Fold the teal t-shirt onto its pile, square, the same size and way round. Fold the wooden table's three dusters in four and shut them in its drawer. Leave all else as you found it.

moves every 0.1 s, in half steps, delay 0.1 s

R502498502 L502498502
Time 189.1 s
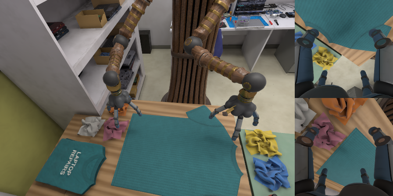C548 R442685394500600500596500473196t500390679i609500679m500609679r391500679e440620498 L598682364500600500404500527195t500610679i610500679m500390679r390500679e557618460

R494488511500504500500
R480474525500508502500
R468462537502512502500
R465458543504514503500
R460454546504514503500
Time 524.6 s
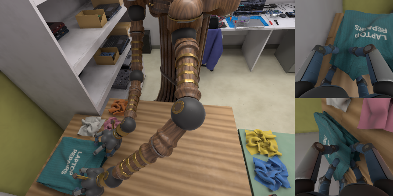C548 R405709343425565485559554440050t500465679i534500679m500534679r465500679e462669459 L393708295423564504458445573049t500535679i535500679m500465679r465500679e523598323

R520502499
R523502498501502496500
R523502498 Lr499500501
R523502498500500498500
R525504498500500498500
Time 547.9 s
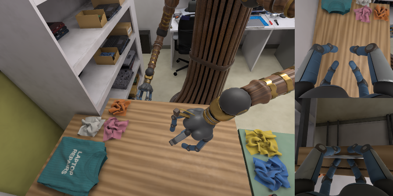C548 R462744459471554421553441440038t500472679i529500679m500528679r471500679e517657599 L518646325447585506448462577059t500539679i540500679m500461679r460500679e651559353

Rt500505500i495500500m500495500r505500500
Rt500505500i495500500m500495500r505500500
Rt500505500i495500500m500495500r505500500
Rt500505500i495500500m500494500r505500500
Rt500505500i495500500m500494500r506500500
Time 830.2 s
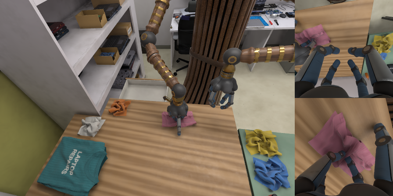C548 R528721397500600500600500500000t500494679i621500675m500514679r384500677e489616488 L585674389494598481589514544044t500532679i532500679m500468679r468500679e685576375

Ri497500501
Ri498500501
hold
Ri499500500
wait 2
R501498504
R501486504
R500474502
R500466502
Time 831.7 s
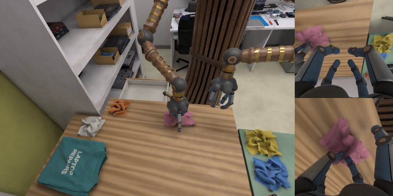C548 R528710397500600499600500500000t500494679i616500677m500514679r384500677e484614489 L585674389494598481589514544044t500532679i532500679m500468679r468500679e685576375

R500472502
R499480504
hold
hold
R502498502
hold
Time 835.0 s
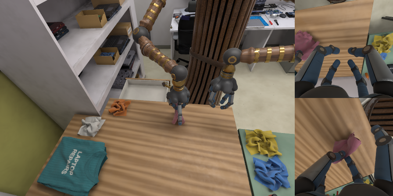C548 R528689397501600500600499500000t500494679i616500677m500514679r384500677e477607489 L585674389494598481589514544044t500532679i532500679m500468679r468500679e685576375

hold
hold
hold
hold
hold
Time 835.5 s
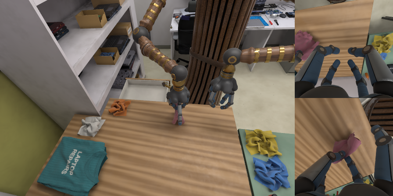C548 R528689397501600500600499500000t500494679i616500677m500514679r384500677e477607489 L585674389494598481589514544044t500532679i532500679m500468679r468500679e685576375

hold
hold
hold
R492496511500508500500
R485496518498514500500
R480496521496518499500
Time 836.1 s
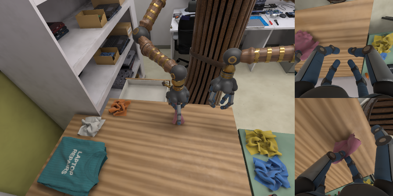C548 R527689398501600500600499495000t500494679i616500677m500514679r384500677e477608490 L585674389494598481589514544044t500532679i532500679m500468679r468500679e685576375

R480494523496518499500
R480494525498518500500e484508526
R477496527498520500500e483508528
R475496526496522499500
R475494528496522499500
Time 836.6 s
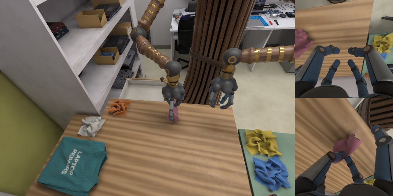C548 R521688404501600496597498477000t500494679i616500677m500514679r384500677e473611499 L585674389494598481589514544044t500532679i532500679m500468679r468500679e685576375

R475496530496522499500
R477496531496524499500
R475496532498524500500
R474496534498524500500
R472496534496526499500
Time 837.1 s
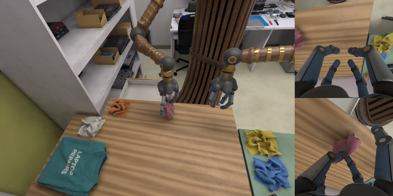C548 R514687412500600492590496456000t500494679i616500677m500514679r384500677e470617511 L585674389494598481589514544044t500532679i532500679m500468679r468500679e685576375

R474496534496526499500
R472498536496528499500
R472498538496528499500e498516548
R474498538496528499500e501514547
R472498538496528499500
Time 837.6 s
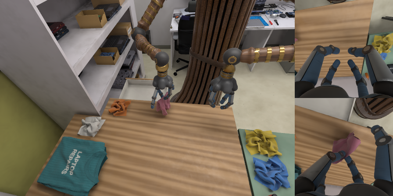C548 R506686421499599488575493434000t500494679i616500677m501514679r384500677e469622526 L585674389494598481589514544044t500532679i532500679m500468679r468500679e685576375

R471500540494528497500
R469498544494528497500
R470498548493526495500
R468500549493526495500
R467500553493528495500
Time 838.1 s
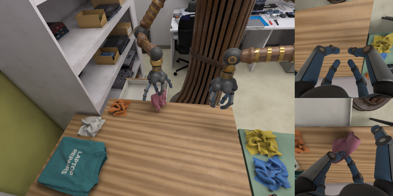C548 R498686433498598482554486417000t500494679i616500677m501514679r384500677e473628544 L584674389494598481589514544044t500532679i532500679m500468679r468500679e685576375

R466500557493528495500
R466502557493528495500
R466502557493528493500
R466502557493526493500
R469502554493526495500
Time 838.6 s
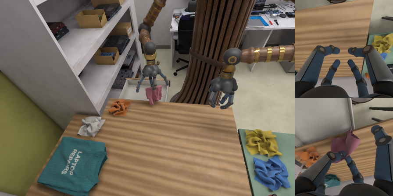C548 R488687448498597475529476407000t500494679i616500677m501514679r384500677e479632566 L585674389494598481589514544044t500532679i532500679m500468679r468500679e685576375

R472502550493526495500
R474502547493526495500
R477504541493526493500
R482502536493526493500
R485504530495524495500
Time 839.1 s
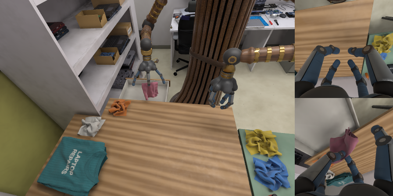C548 R481688460496595468503468405000t500494679i616500677m501514679r384500677e487632585 L585674389494598481589514544044t500532679i532500679m500468679r468500679e685576375

R488504522495524495500
R494504515493522495500
R498506510492518497500
R499516506494510499500e499494516
R499530504496504499500e475480516
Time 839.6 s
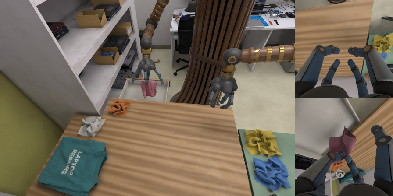C548 R479689464493593463483462409000t500494679i616500677m501514679r384500677e495633593 L584674389494598481589514544044t500532679i532500679m500468679r468500679e685576375

R499544504496500499500e484484514
R499554504494500501500e498494512
R502560502e482486509
R502560502496500501500e477484504
R499558504496500501500
